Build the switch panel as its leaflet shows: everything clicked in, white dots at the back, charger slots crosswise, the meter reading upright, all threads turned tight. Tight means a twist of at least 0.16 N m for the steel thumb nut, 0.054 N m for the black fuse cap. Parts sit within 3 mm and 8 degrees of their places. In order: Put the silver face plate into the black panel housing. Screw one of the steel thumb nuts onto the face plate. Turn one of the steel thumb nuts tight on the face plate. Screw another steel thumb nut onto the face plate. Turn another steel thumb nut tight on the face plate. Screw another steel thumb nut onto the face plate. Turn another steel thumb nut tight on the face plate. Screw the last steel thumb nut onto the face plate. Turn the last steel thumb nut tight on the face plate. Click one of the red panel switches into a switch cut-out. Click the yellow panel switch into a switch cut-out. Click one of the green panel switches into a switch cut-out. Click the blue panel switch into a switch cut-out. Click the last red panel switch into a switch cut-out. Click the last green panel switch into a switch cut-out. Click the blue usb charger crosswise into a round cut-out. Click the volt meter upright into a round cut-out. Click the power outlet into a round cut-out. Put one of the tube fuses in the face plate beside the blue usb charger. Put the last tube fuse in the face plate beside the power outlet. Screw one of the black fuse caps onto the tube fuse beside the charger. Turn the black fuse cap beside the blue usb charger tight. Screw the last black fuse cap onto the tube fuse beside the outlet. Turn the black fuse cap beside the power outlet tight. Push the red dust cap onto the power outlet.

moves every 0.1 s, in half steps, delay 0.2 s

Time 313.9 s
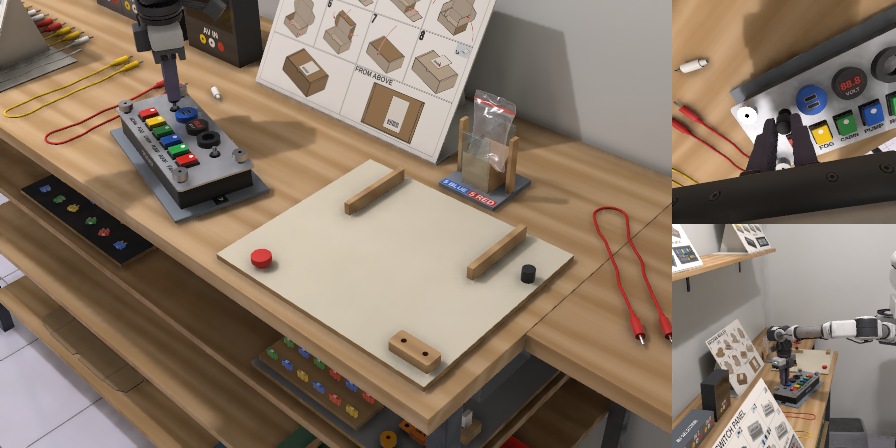C536 R426660566499600500529500404017e351584520

R500508500499560499500
R501504501499602499500
R500504500500626500500
R500504500500630500500
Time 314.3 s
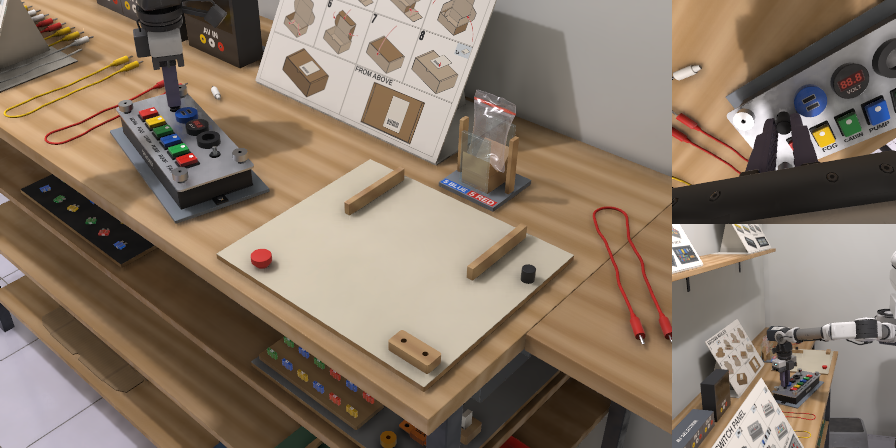C536 R426662565500600500514500401017e351586521

R500504500499630499500
R500504500499630499500e495532506
R499504501499632499500
R499504501499632499500
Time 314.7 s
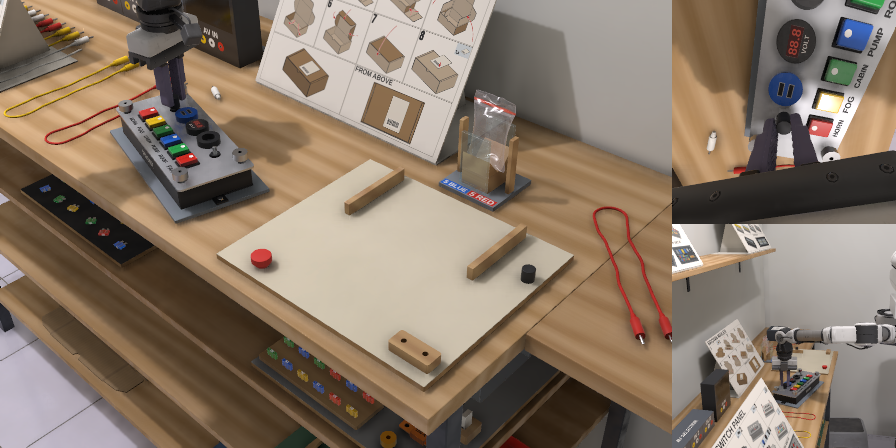C536 R426662565500600500433500426017e350590521

R499504501497630500500
R499504501499630501500
R499504501500630500500
R499504501499630499500
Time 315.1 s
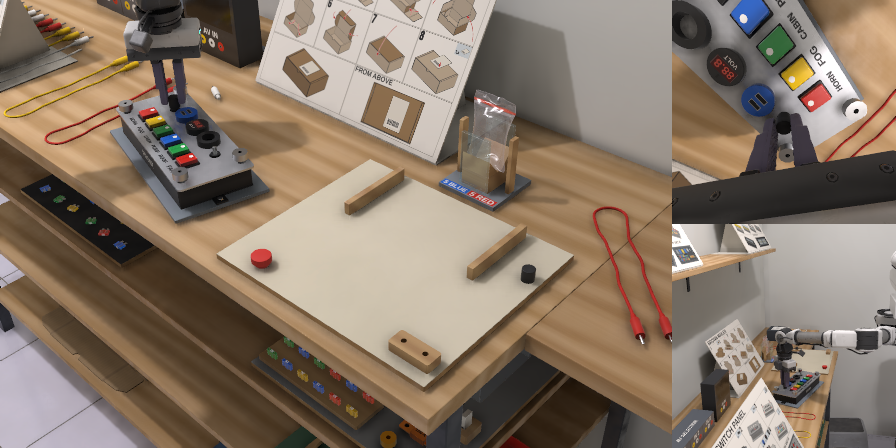C536 R426662565500600500400500506017e348595522

R499504501497630500500
R500506503499632501500
R500506503500632500500
R501506501500630500500
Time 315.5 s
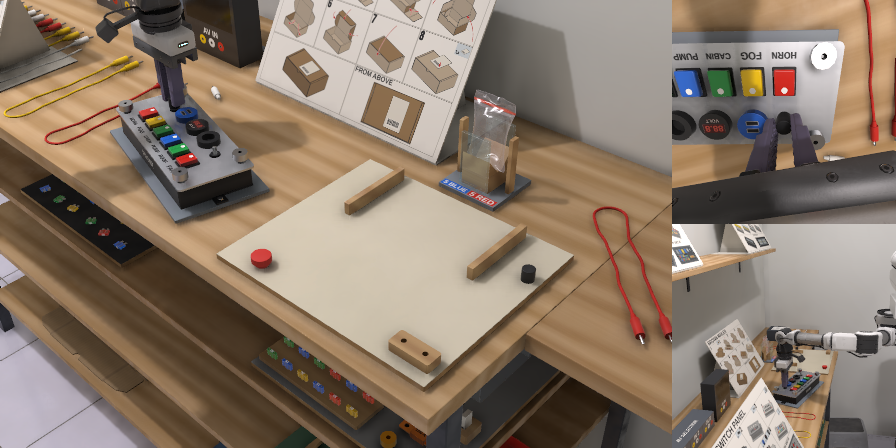C536 R426662565500600500442500582017e348598522

R501506501499630499500
R501506501497630500500
R501506501497630500500
R501506501500630500500
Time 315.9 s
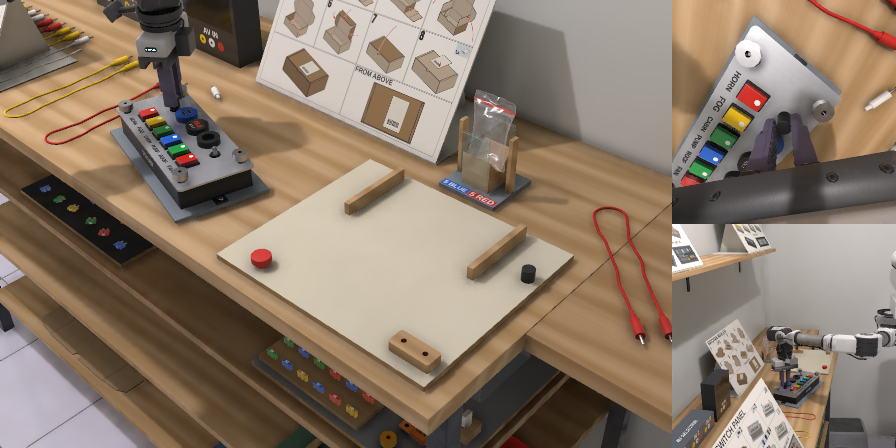C536 R426662566500600500528500596017e348600523

R501506501499632499500
R501506501499632499500
R501506501500630500500
R501506501500630500500
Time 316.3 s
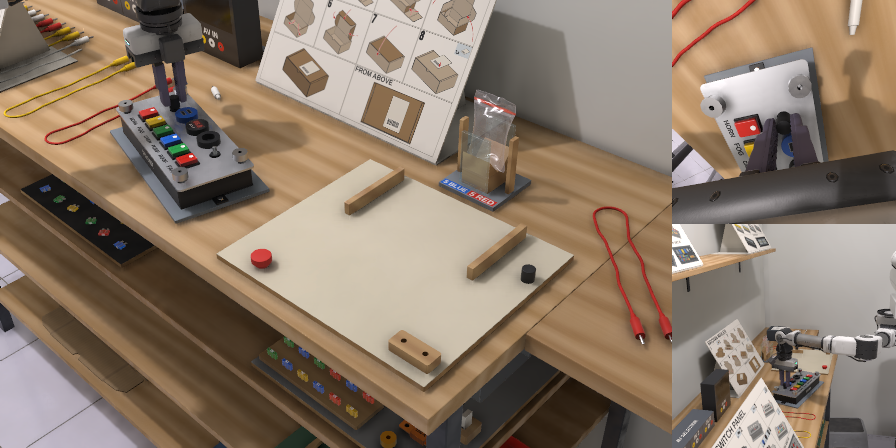C536 R426662566500600500592500538017e348602523

R501506501497630500500
R501506501497616500500
R501506501500572500500
hold
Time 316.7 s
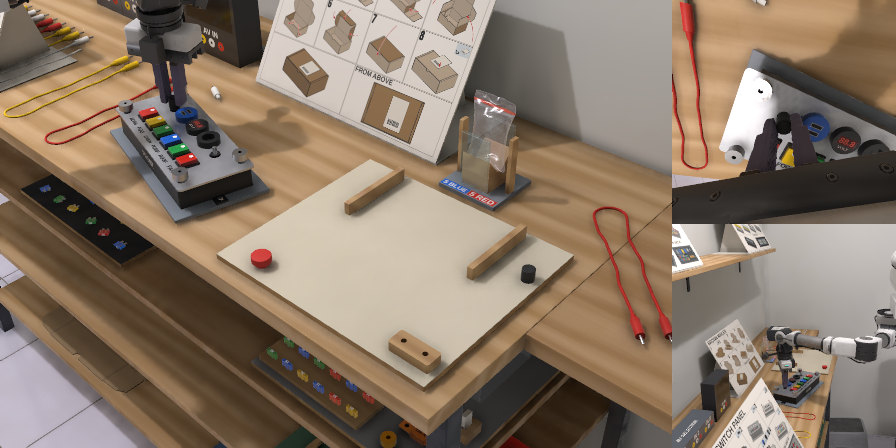C536 R426662566500600500587500452017e348604523

hold
R501506501500500500510
R501506501500500500508
hold
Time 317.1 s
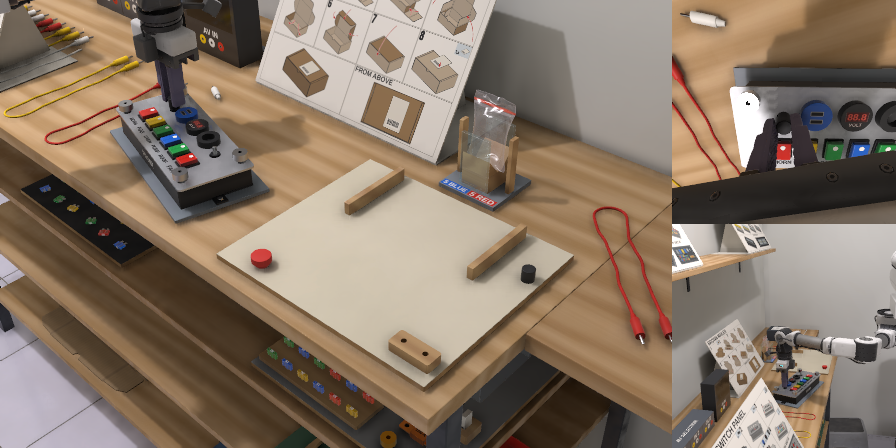C536 R426662566500600500568500427017e348605523

hold
R500500500
R500498500500468500500
R500498500500424500500
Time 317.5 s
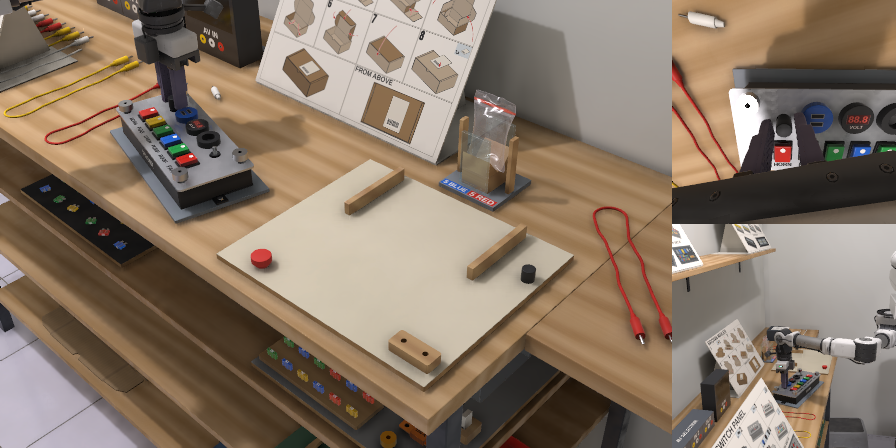C536 R427663566500600500568500427025e348605523

R500498500501394501500e500500500
R499498499503384500500
R499500499503382500500
R499500501500382500500
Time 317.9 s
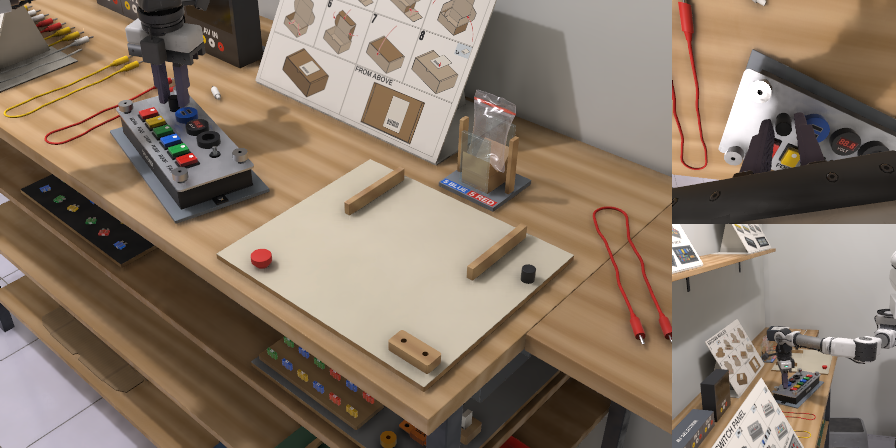C536 R427662566500600500596500471025e348604523

R500500500500382500500
R500500500500382500500
R500500500501384501500
R499500501501384501500
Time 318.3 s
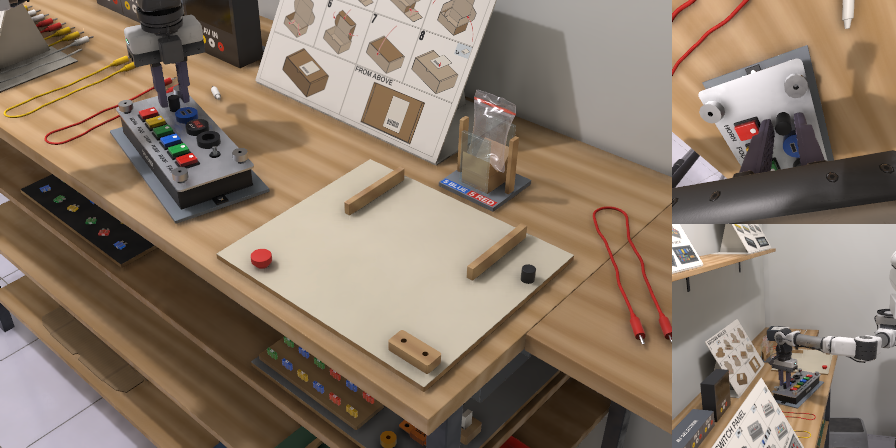C536 R426662566500600500586500550025e348603523

R500500500503384500500
R500500500501382499500
R500498500501382499500
R500500500500382500500e499496499
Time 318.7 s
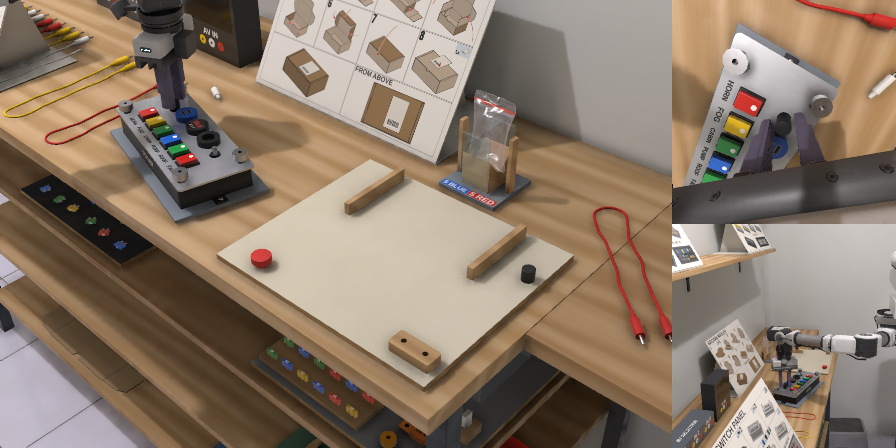C536 R426662566500600500523500597025e348600523

R500500500501382501500
R500500500501382501500
R500498500501384501500
R500500500501386499500
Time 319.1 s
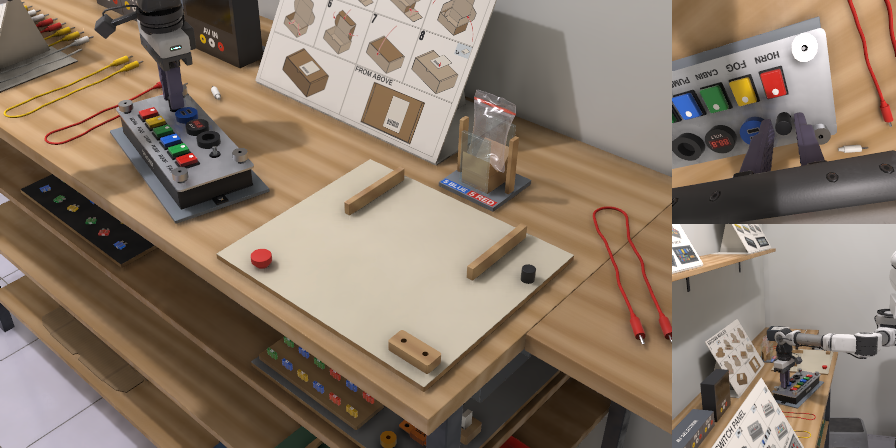C536 R426662566500600500445500583025e348599523

R500500500501416499500
R500500500500458500500
hold
hold
